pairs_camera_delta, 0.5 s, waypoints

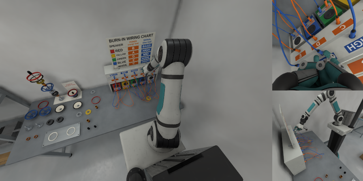R 98 -195 981, -19 6 98, -23 -97 2, 45, tips 0 45 54, -13 7 63, 17 19 147, -15 14 143, 15 1 66. Base. Camera 918, 0 -61 -80

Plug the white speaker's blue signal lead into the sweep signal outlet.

position x=+4 y=+14 z=-2 rotation rx=-0.1 ry=+0.1 rz=+0.0 grip=-8 thumb thumb_x=+0 thumb_y=-5 thumb_z=+15 index index_x=+19 index_y=-10 index_z=-40 middle middle_x=-4 middle_y=-3 middle_z=-1 ring ring_x=+4 ring_y=+1 ring_z=+3 little little_x=-19 little_y=+4 little_z=-47 | base forward=+0 left=+0 turn_left=+0.0
